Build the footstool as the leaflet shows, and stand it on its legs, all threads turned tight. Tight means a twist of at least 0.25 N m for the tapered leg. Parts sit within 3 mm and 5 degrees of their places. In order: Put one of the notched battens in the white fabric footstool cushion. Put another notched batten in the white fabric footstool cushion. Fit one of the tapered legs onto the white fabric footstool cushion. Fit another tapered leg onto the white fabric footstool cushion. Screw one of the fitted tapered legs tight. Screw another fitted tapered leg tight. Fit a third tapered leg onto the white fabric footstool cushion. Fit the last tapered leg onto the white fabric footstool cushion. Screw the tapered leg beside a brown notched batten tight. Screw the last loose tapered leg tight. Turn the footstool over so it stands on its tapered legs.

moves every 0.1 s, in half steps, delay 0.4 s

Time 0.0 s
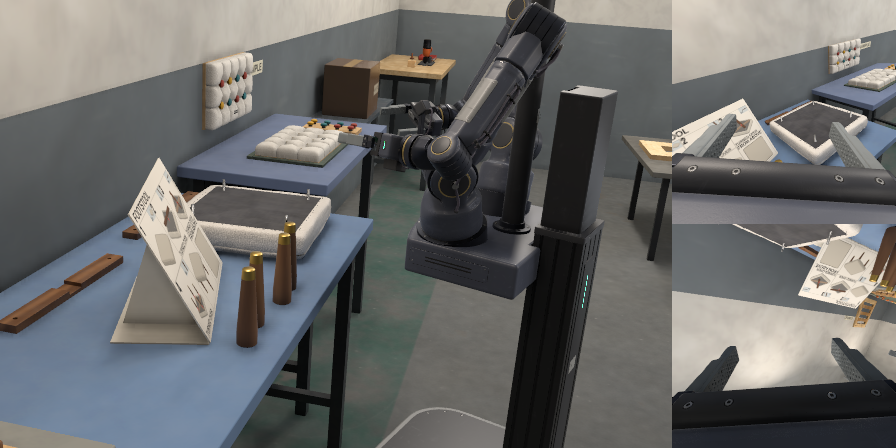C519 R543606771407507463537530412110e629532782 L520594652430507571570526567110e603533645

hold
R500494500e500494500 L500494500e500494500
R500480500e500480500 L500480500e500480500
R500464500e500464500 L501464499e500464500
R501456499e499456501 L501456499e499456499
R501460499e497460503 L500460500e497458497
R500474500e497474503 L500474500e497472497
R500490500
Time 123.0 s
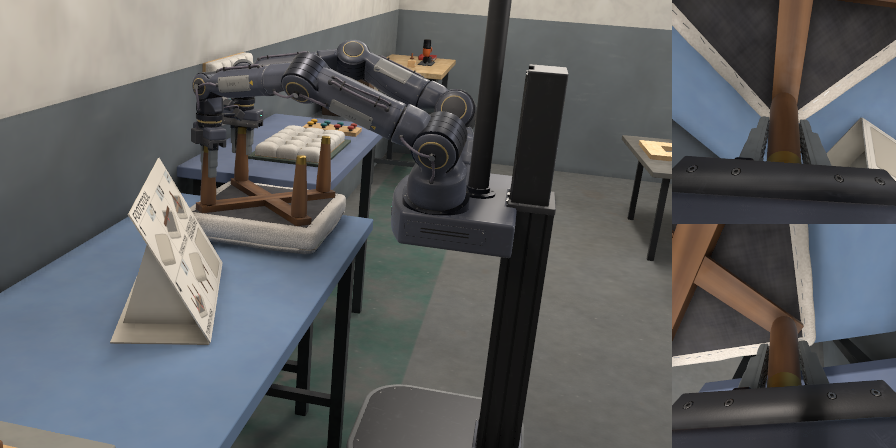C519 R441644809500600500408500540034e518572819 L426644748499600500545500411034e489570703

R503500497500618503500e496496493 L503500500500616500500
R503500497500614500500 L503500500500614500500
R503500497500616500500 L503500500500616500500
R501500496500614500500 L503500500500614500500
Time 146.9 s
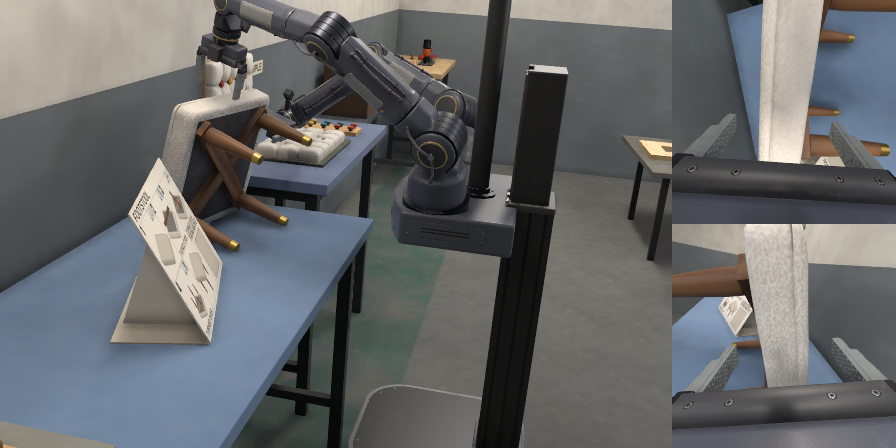C519 R450628814453507412414474544110e537575845 L430591752482596519587525457110e501546692

R490496482499498499500 L497516500
R480496463500498497500 L493534504
R469498441 L489558508
R466502426 L487572513
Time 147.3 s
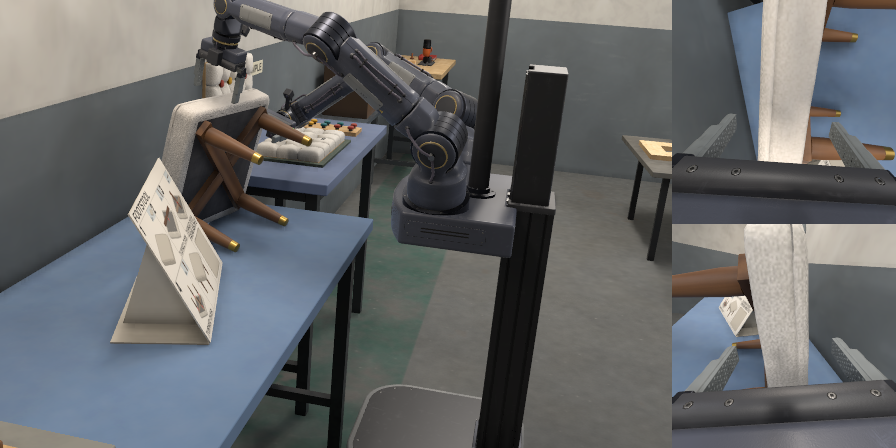C519 R450628814453507412414474544110e537575845 L430591752481596520586526457110e501546691

R465504425 L487572513
R468502433 L491564511e484524513
R475500449 L494546508e489518511
R486500466500500500460 L497528506500500500460e491514508
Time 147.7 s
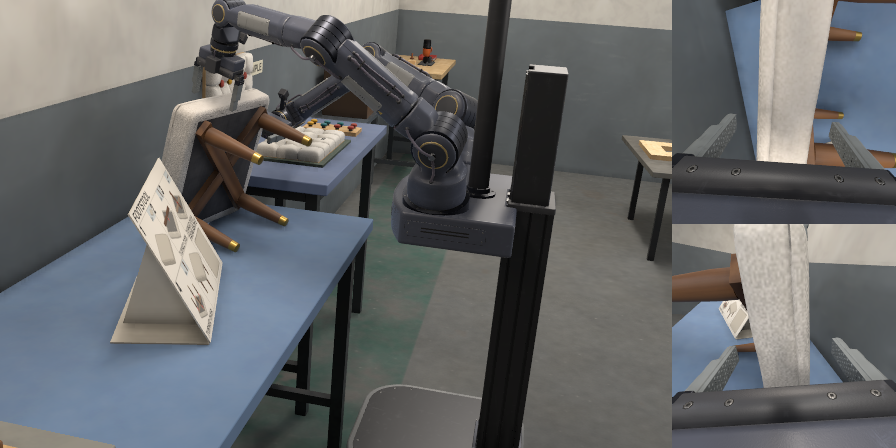C519 R446628808454507412413475543110e534575842 L428598753481596520586526456110e500549692

R494500483500500500460 L499512501501500499460e494510506
R499500493500500500460 L501504499500500500460e496506504
Le497506503
L503498500500500500460
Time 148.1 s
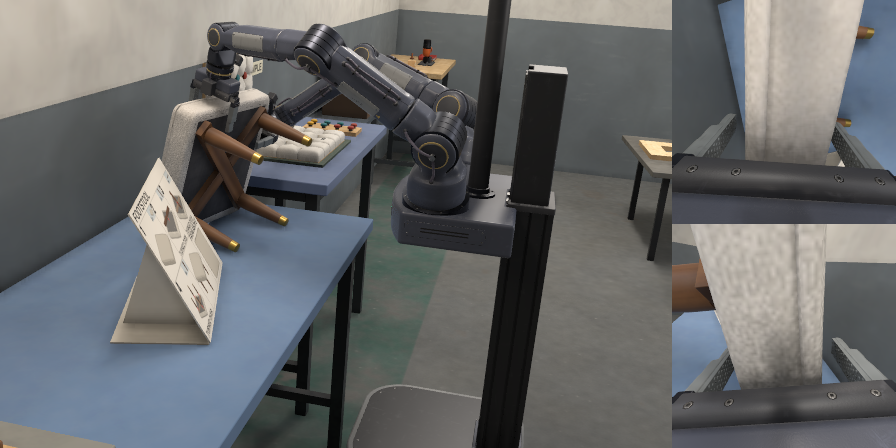C519 R439629793454507412413475543110e528576836 L425612756481596520586526457110e496554694

R503498500500500500465 L501498499500500500471
hold
hold
hold
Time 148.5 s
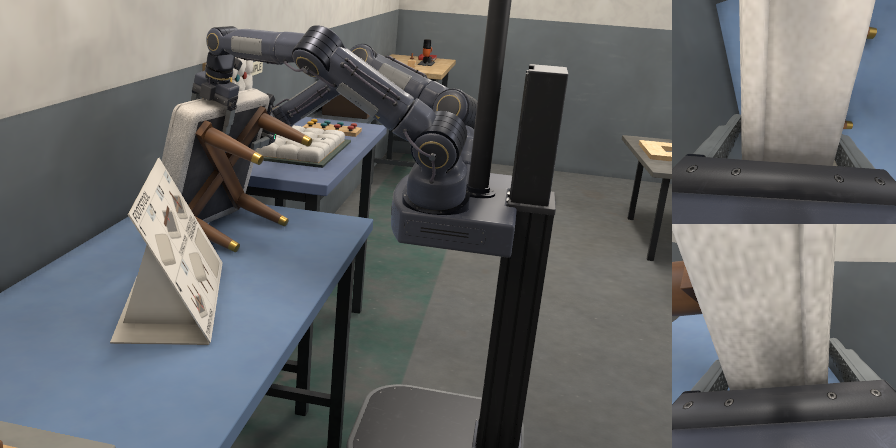C519 R438629792454507411413475543095e527576836 L425613756482596520586525457089e496554694

hold
hold
hold
R504482499501500501500 L506484497501500501500
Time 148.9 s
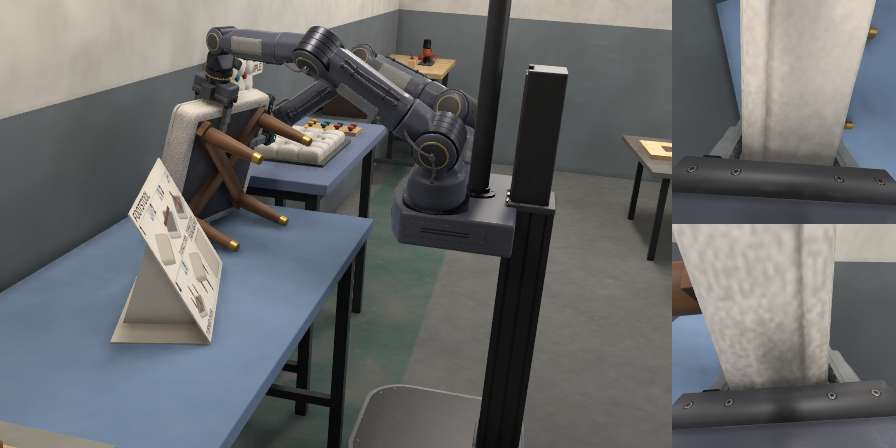C519 R438629792454507412413475543075e528576836 L425613756482596520587525457075e496554694

R506466497503500506500 L507468496503502506500
R511440494507500513500 L516444490507502513500
R517424489508502523500 L526426483508502523500
R526424480510502530500 L537422475513504530500
R528438477511502534500 L538438470514506534500
R528454475514504534500e531468511 L538458468517506534500
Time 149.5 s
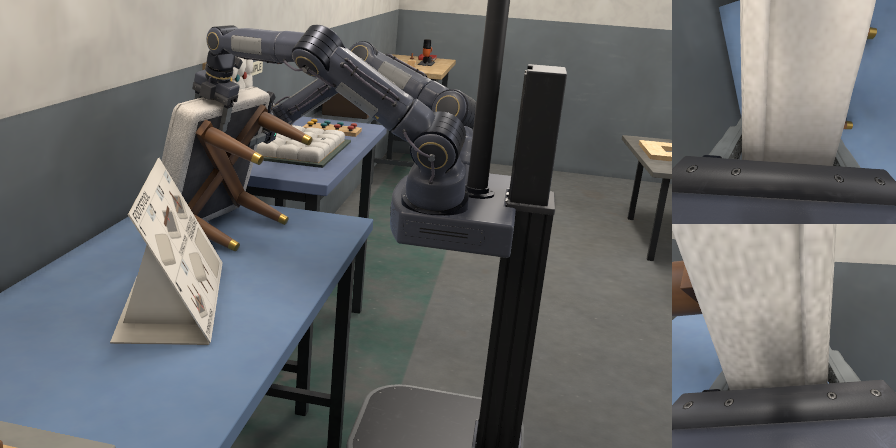C519 R438626792453509412414473543075e528574836 L425611756480596522586528457075e497553692

R530468476514506534500 L538474468517508534500
R530474476515506535500 L537482469518508535500
R530480476515506535500 L535488468517508534500e561466459
R530486473517506534500 L531498466518510533500e555472470
